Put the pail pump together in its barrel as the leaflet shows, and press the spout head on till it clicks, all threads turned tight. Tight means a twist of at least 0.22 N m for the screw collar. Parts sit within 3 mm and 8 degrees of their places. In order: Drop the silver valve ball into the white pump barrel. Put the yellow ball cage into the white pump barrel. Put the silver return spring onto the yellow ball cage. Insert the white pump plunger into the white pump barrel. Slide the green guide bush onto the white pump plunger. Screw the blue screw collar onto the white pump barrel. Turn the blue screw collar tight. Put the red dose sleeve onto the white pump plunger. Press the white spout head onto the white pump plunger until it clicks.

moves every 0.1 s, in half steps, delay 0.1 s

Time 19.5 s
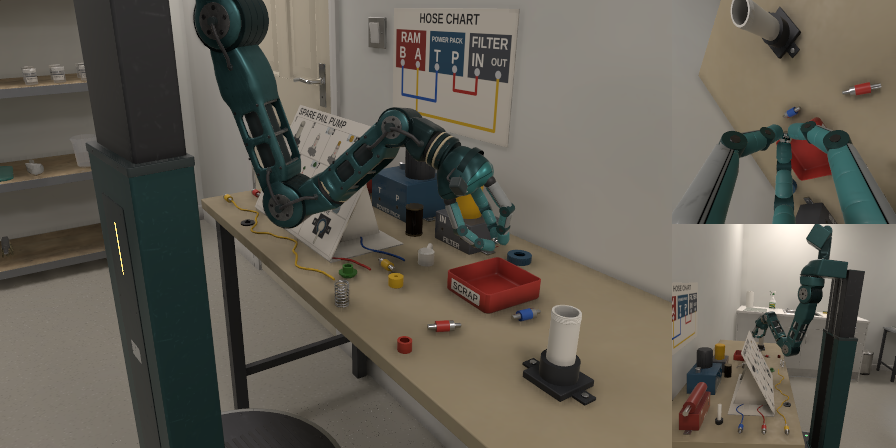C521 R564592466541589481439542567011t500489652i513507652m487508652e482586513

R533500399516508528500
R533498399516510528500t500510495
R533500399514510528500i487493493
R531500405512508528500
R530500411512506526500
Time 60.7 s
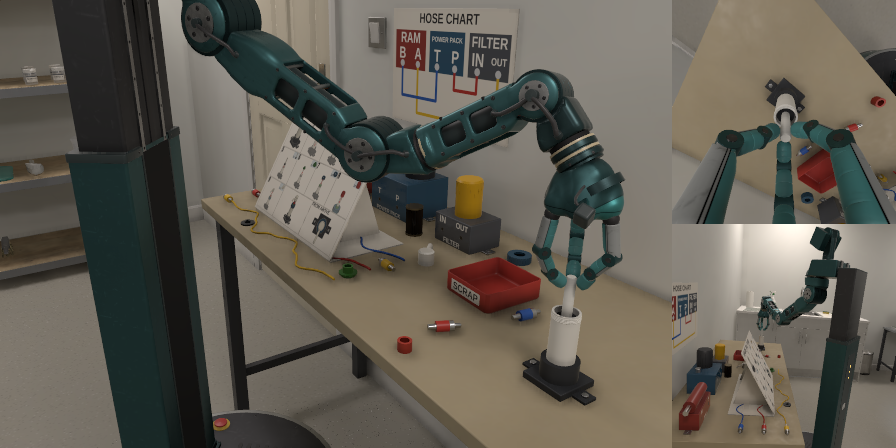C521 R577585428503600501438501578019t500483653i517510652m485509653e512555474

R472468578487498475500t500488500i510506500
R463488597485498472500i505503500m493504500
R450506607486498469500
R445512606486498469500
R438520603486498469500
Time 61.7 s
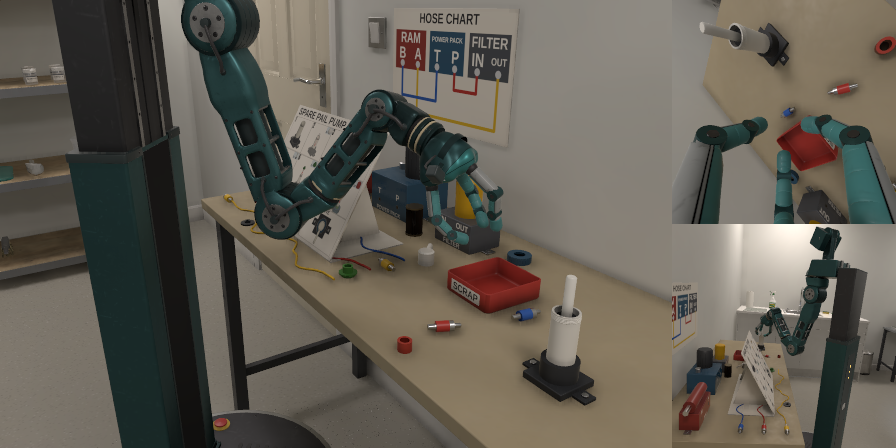C521 R551587474547586482446545571046t500469653i528516652m473515652e465591508

R423548574507496500500
R422548573505496501500
R425546573504496511500
R425546573506496525500
R427546572506498534500
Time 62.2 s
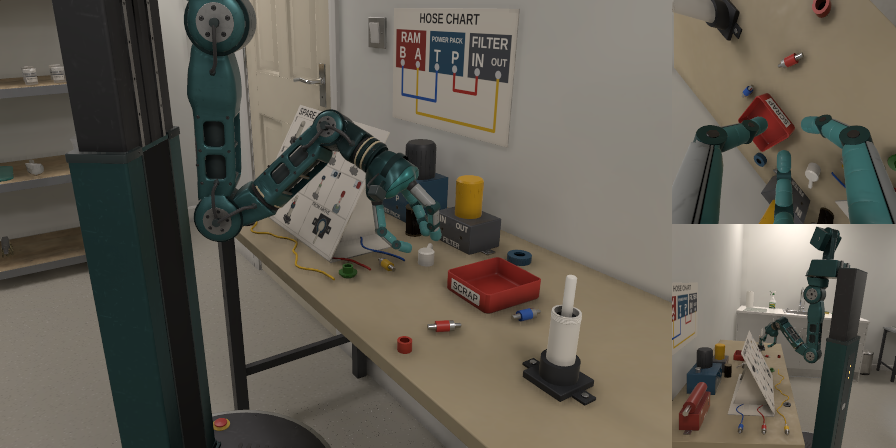C521 R531599493544589487442539571046t500469653i528516652m473515652e440591510

R427548572506498536500
R428548574508498537500
R427546572511498538500
R434542565512498535500
R444536557512498532500
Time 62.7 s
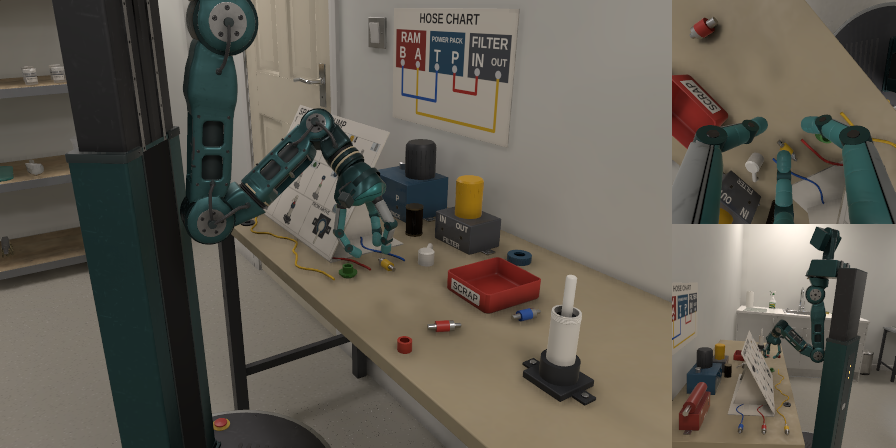C521 R510611511515599494432515572046t500469653i528516652m473515652e438591505

R460526543510498524500
R474516527508498516500
R487508513
hold
hold
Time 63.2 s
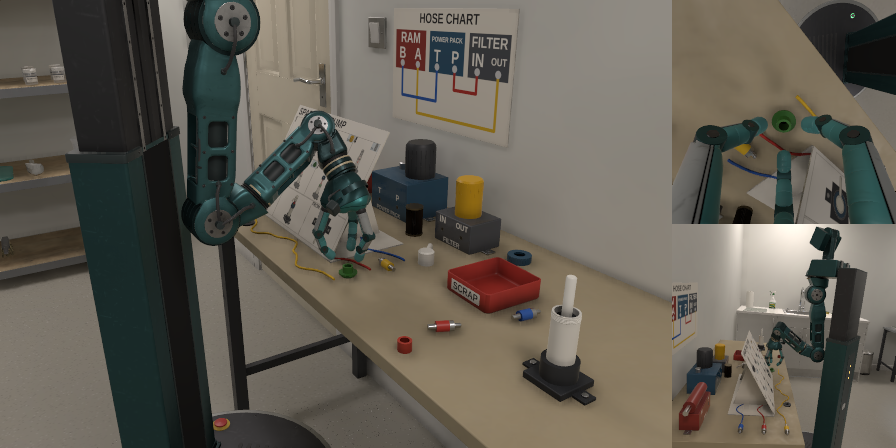C521 R502616519501600500430501571046t500469653i528516652m473515652e440591504

hold
hold
R501514502t500506500i496497500m504497500
R501526502
R503532501t500506500
R503528501t500506500i496497500m504497500
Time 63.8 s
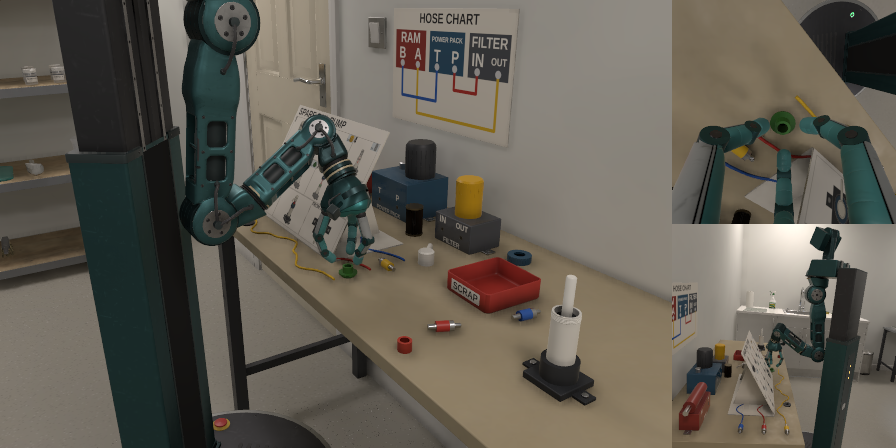C521 R502620520500600500430500571038t500474653i524514653m476514653e438591503

R501524502t500506500i496497500m504497500
R500518500t500506500i496497500m504497500
R500510500t500506500i496497500m505497500
Rt500506500i496497500m505497500
Rt500506500i496497500m505497500
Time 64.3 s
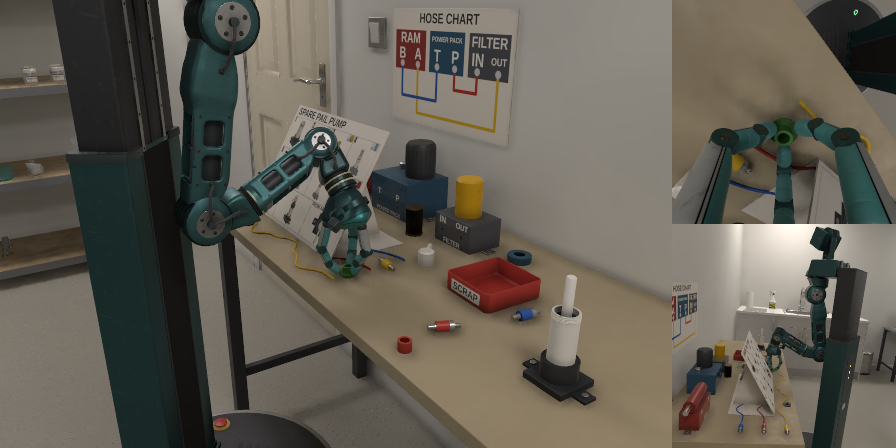C521 R503624520500600500430500571023t500483653i519511653m482510653e436591502

Rt500502499i498499499m502499499
Rt500505497i494496497m506497497
Rt500508495i490494494m510494494
Rt500510495i488493493m512493493
Ri488493494
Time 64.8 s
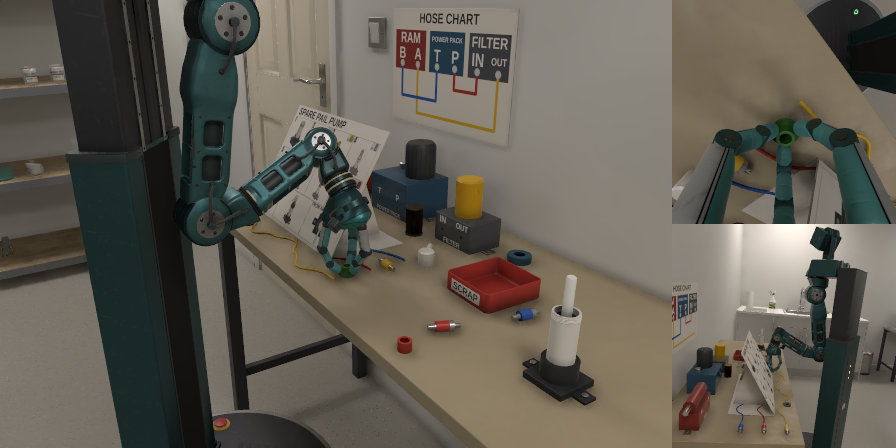C521 R503624520500600500430500571022t500484653i519511653m482510653e436591502

R500496500
R500482500
R504466495499500498500
R522448478494502487500
R541438459491504473500
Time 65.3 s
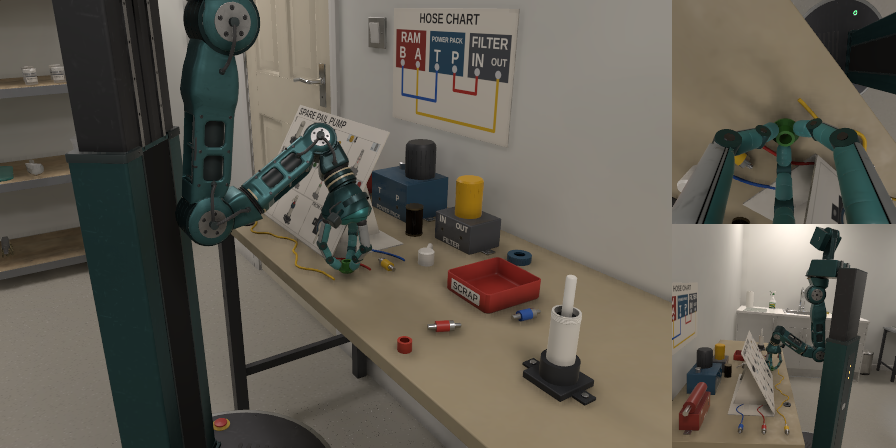C521 R503620519502600499430502571022t500484653i519511653m482510653e438591504

R557440444488504465500
R567450434487504463500
R573456428488504465500
R575456427491504466500
R577456426493502465500
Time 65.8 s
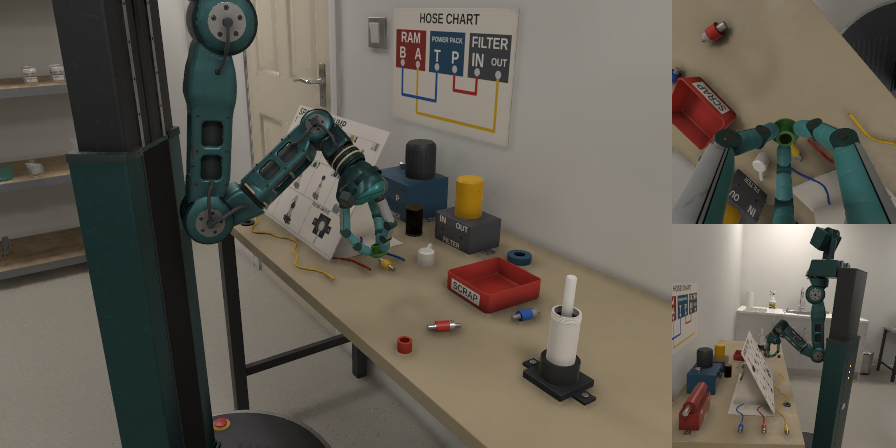C521 R520605503531595490437528573022t500484653i519511653m482510653e438591508

R577456426493502465500
R575456427494504471500
R575454427494504478500
R577456426496504489500
R578456425496506498500
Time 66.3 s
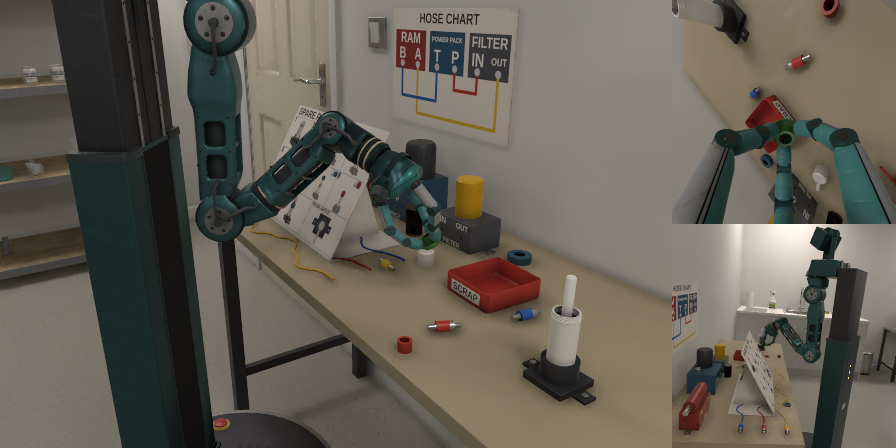C521 R541593484552584484448546572022t500484653i519511653m482510653e452592511

R577458423500506507500
R575458420502504515500
R571460413507504524500
R569464409513504529500
R564468405514504531500
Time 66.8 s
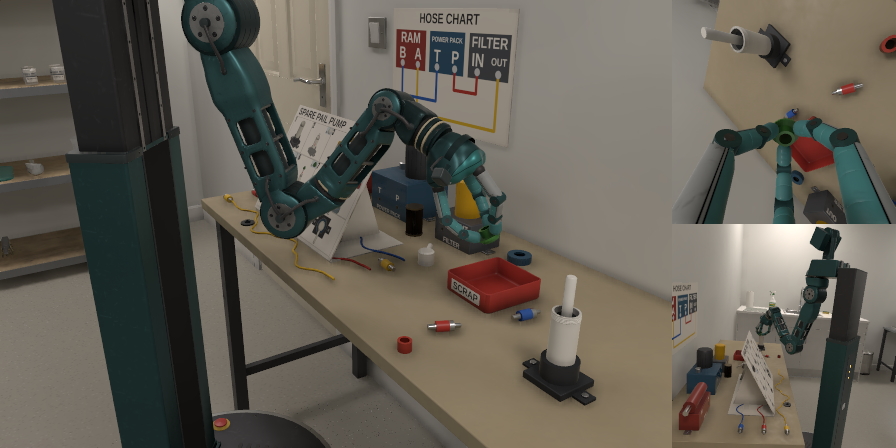C521 R560583462540590485446537576022t500484653i519511653m482510653e488583497

R559470401512504532500
R553474398512504532500
R547480397512504532500
R540488403510504529500
R530494419508504525500
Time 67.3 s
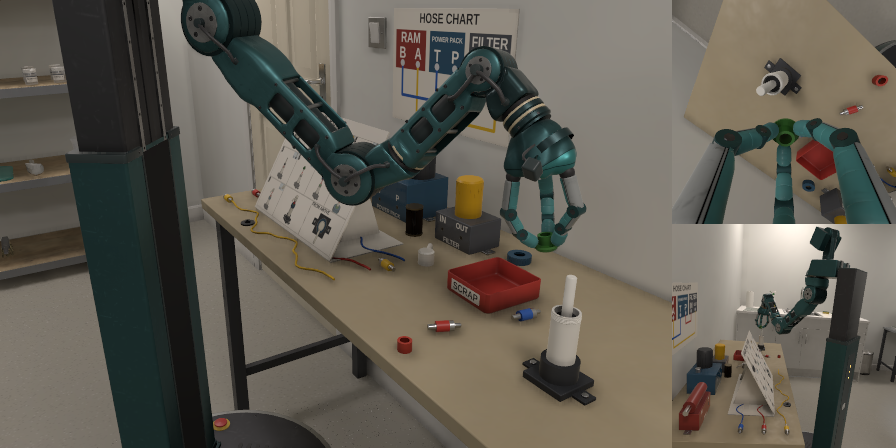C521 R574577437511599496441509580022t500484653i519511653m482510653e511557477

R517508447505502516500
R508516474502502508500
R503514493
hold
R501502502
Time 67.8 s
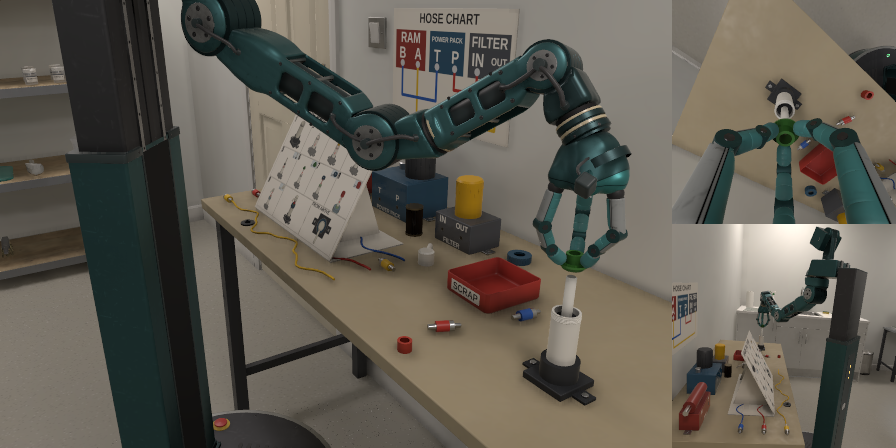C521 R577579427500600500442500582022t500484653i519511653m482510653e515549472

hold
hold
hold
R501508502
R501516502
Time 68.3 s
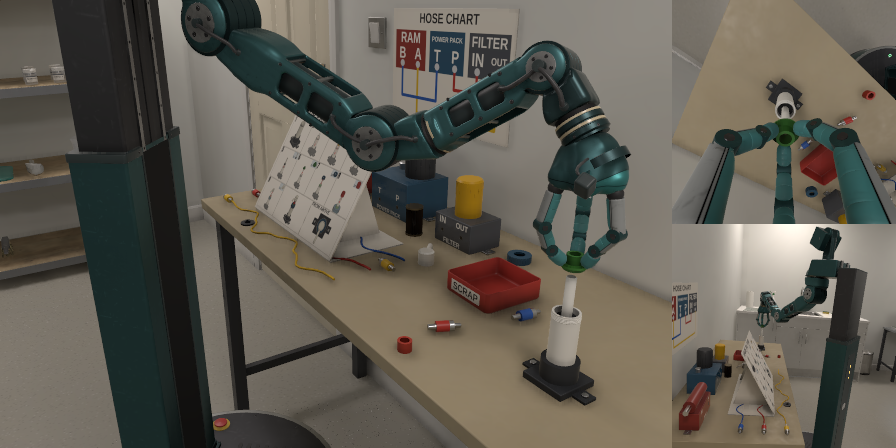C521 R577580427500600500442500582022t500484653i519511653m482510653e515549473

R499524503
R499530503
R500544500
R502556499
R500556500
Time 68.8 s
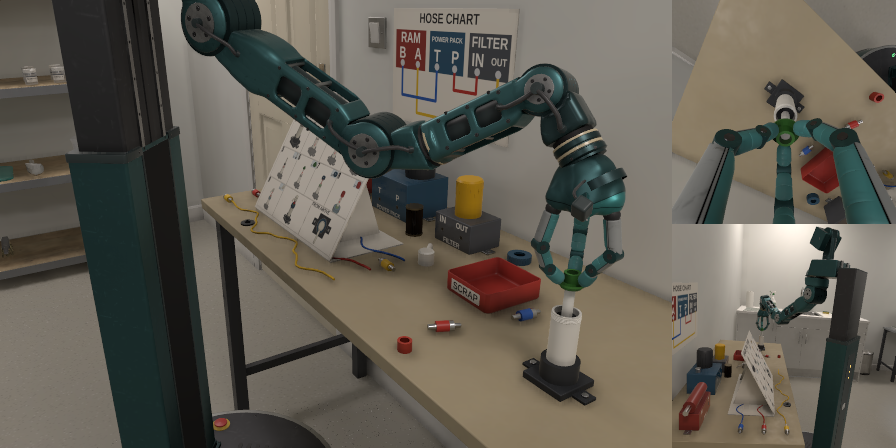C521 R577589427500600500442500582022t500484653i519511653m482510653e513553474

R500544500
R500530500
R498520501
R500510500
hold
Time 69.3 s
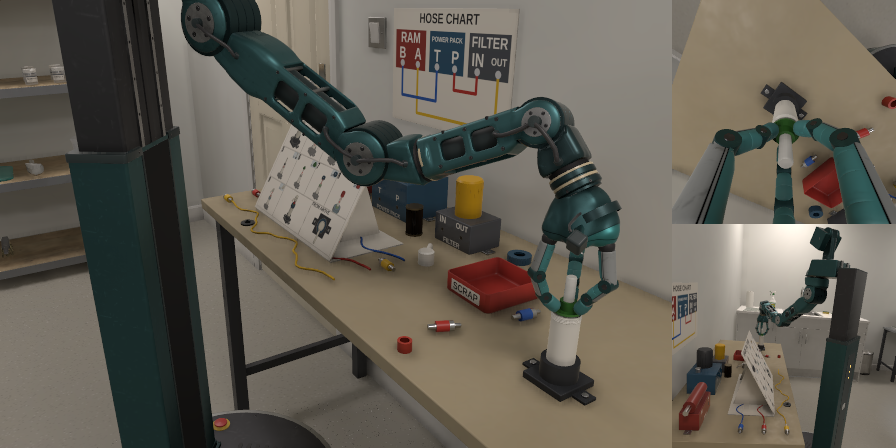C521 R577597427500600500442500582022t500484653i519511653m482510653e512556475

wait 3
Rt500506497i490494495m509495495
R500498500t500492499i502501498m497502498
R500496500t500477500i515509500m484509500
R500494500t500472500i520511500m479512500
R500482500
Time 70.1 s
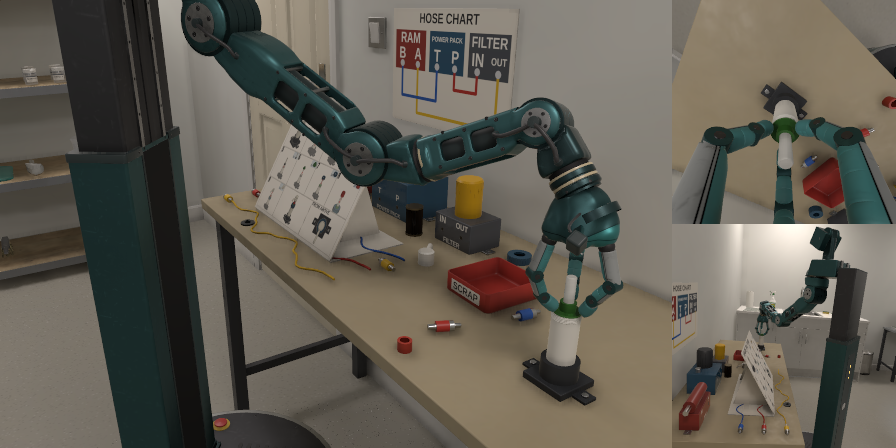C521 R577596427500600500442500582051t500465653i529517652m471517652e512555475

R500468500t500490500
R502452499
R500444504499498498500
R502442520497498490500
R504450542494496483500
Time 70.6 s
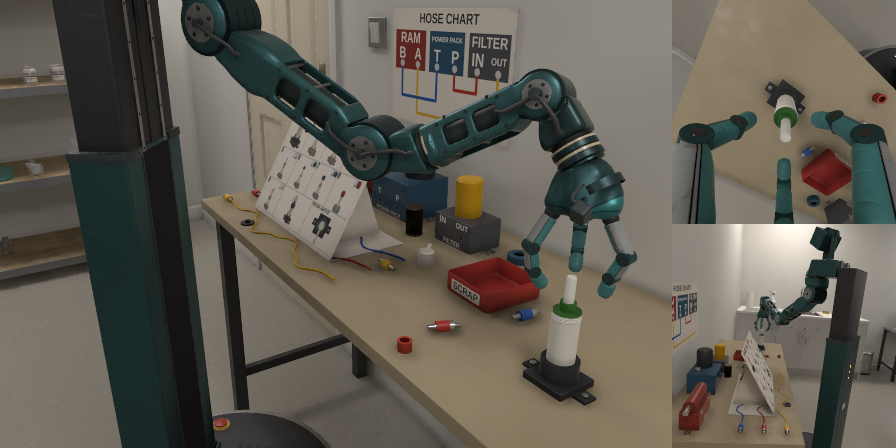C521 R577584429503600499442503581073t500455653i539522652m461522652e513554475

R508470572492494475500
R512492598492494467500
R513504611491494466500
R513506611492494467500
R514506608494492466500
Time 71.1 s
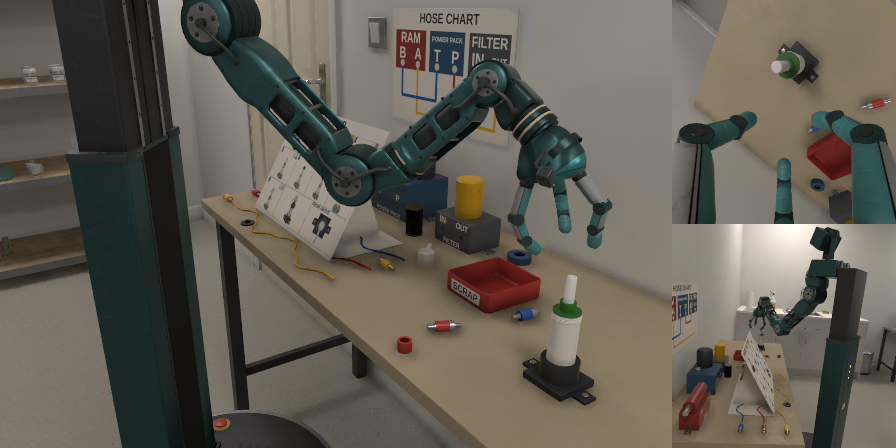C521 R581581453531595492442526577073t500455653i539522652m461522652e504571490

R516506607494492466500
R514508608492492467500
R514508608493494469500
R517514609494494478500
R519518608497494490500
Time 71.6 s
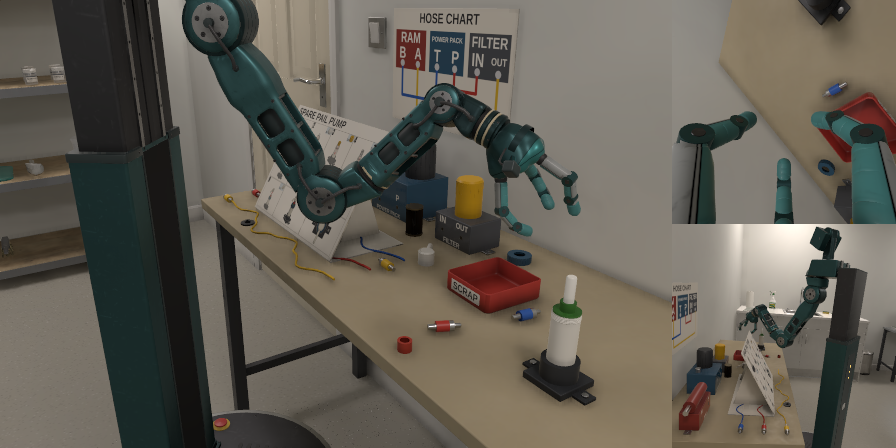C521 R585583481556582489447546571073t500455653i539522652m461522652e491582506

R520526602501492509500
R521534600506492525500
R520540598506494534500
R518548596507494535500
R517556590505492535500
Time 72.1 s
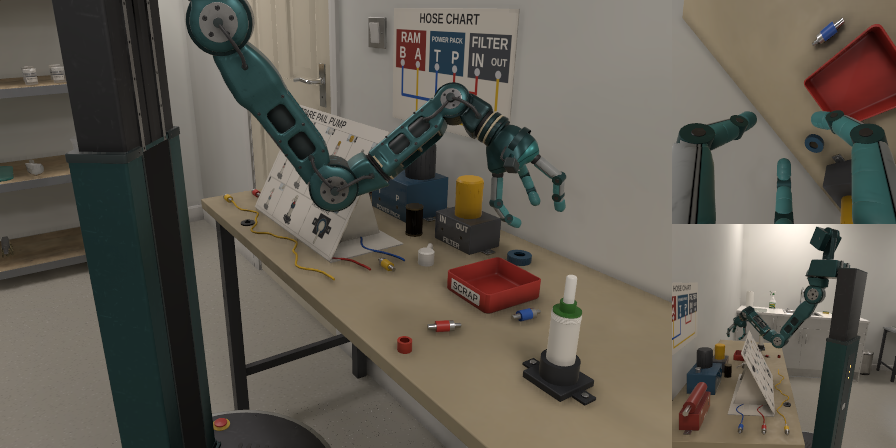C521 R589592507539592494435532569073t500455653i539522652m461522652e498578516

R517564586505492535500
R515570580505494535500
R516574572505494535500
R514570562504494530500
R511560549504494526500
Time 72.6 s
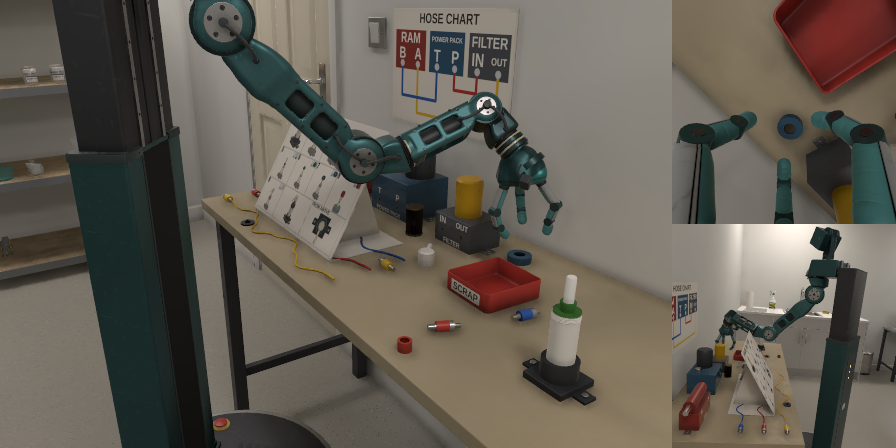C521 R593611527510600498425508565073t500455653i539522652m461522652e511567525

R506542534503496517500
R502526520502498511500
R501514509
hold
hold
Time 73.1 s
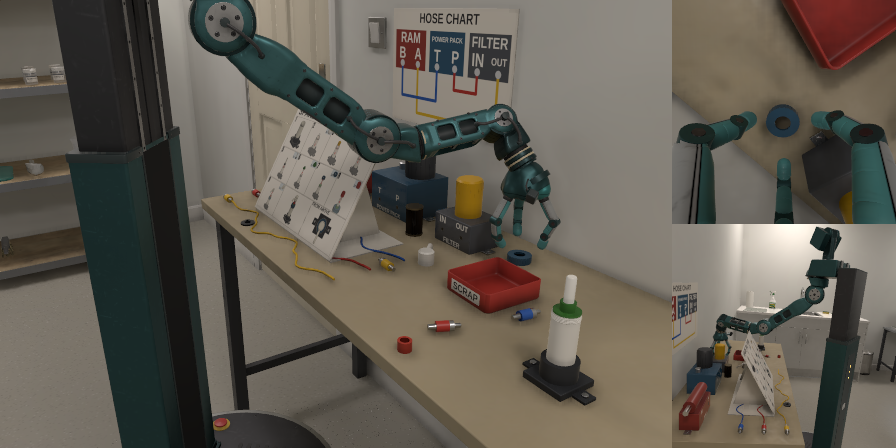C521 R593617533500600500423500564073t500455653i539522652m461522652e516560527

hold
hold
R499514498t500505500i496497500m504498500
R502528499
R502536499t500505500m504498500
R502532499t500505500i496497500m504498500
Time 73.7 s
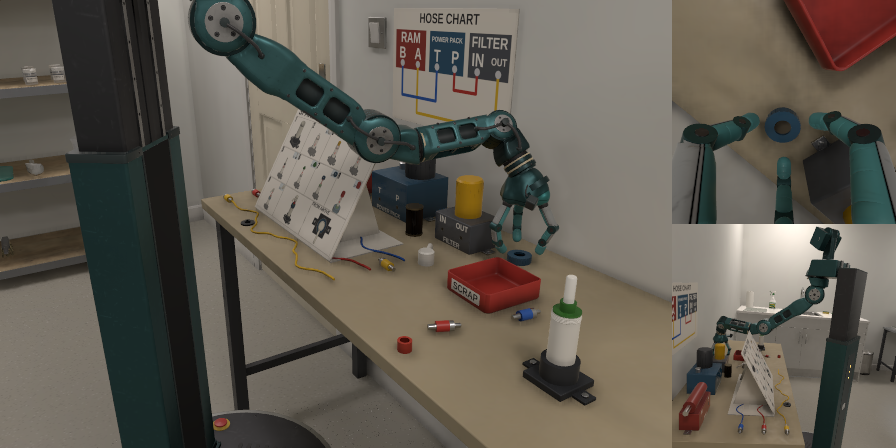C521 R593622532500600500423500564065t500460653i535520653m464521652e516560527

R502526499t500505500i496497500m504498500
R502518499t500505500i496497500m504498500
R500510500t500505500i496497500m504498500
Rt500505500i496497500m504498500
Rt500505500i496497500m504498500
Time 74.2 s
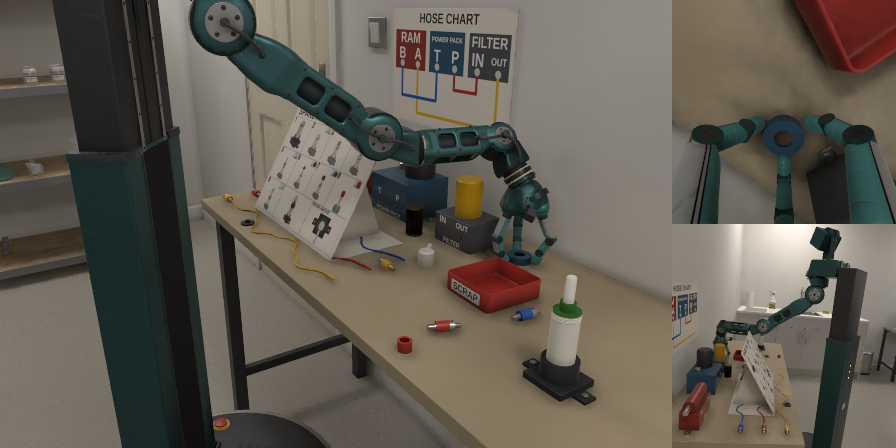C521 R594626532500600500423500564051t500467653i529517653m470517652e516559527

Rt500505500i496497500m504498500
Rt500505500i496497500m504498500
Rt500502500i498499500m501499500
Rt500506497i492496497m507496497
Rt500511496i486492494m514492495
R500498500t500514494i483490492m517490493
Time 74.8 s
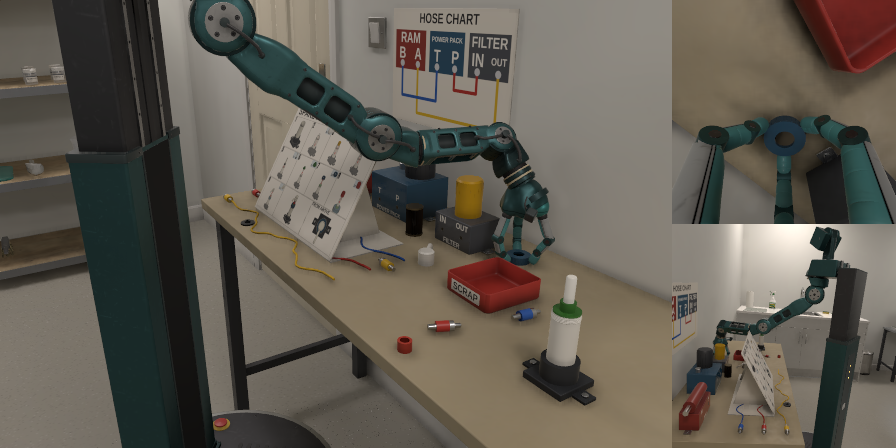C521 R594626532500600500423500564044t500471652i526515652m472516652e516559527

R500482500t500513495
R500466496499500498500
R497450476500502488500
R489442455498504478500
R484440435497506472500
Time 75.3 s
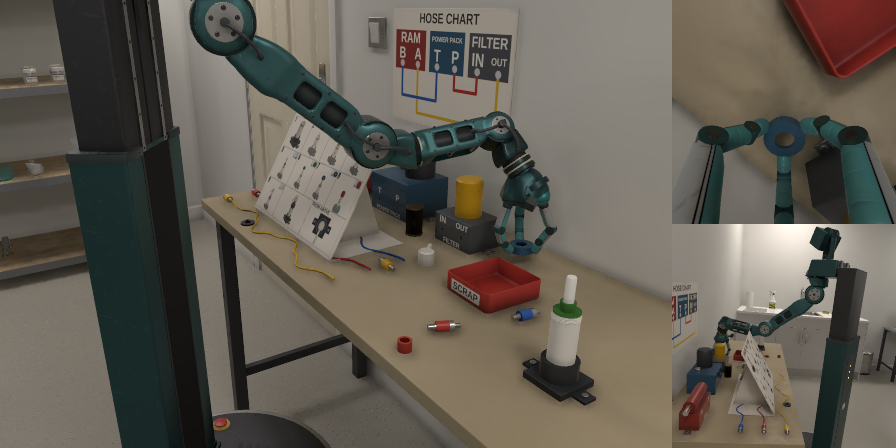C521 R593617528508600499424507565043t500472652i526515652m473516652e511566525

R482442415494506466500
R479444403493508465500
R477444397494508464500
R478444399494508464500
R478446399493508465500
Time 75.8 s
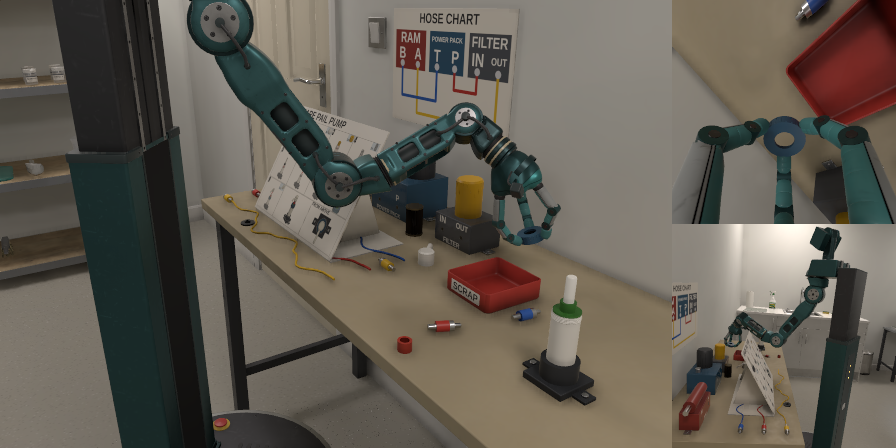C521 R589602504539592494435532569043t500472652i526515652m473516652e495580514

R479446400493508465500
R479446400494506466500
R481446399499506482500
R485446397504506507500
R488448395508508525500
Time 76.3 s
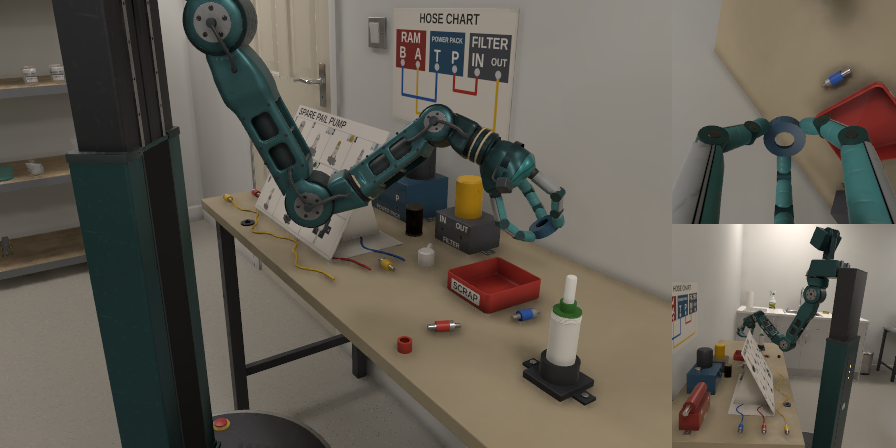C521 R584587477554583489446545571043t500472652i526515652m473516652e489583505

R487454393511508533500
R483462391510506536500
R482466389508506537500
R483474387508508537500
R485484385508508537500
